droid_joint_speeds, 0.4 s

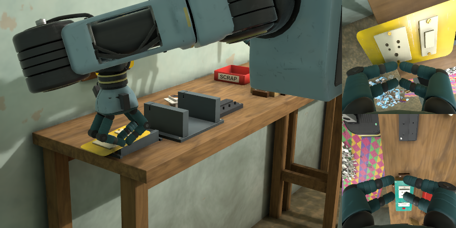R joints 104 91 -104 108 -90 89 -163, 394 -432 144, 0 0 -100, 100 0 0, 14, tips 19 -15 109, 19 15 109, -19 15 109, -19 -15 110. L joints 70 45 -87 110 -101 86 -43, 400 155 30, -11 -4 -99, -31 -95 7, 2, tips 19 8 109, 19 -10 109, -19 -8 108, -19 8 109. Torso joints 673. Base. Camera -313 898 434, 59 -75 -31, -79 -62 0

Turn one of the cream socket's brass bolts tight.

[0.00, 0.00, 0.00, 0.00, 0.00, 0.00, 0.00, 0.88, 0.000, 0.000, 0.000, 0.000, 0.000, 0.000, 0.000, 0.000, 0.000, 0.000, 0.000, 0.000, 0.00, 0.00, 0.00, 0.00, 0.00, 0.00, 0.00, 0.89, 0.000, 0.000, 0.000, 0.000, 0.000, 0.000, 0.000, -0.002, 0.001, 0.000, 0.000, 0.000, 0.000, 0.000, 0.000, 0.000]
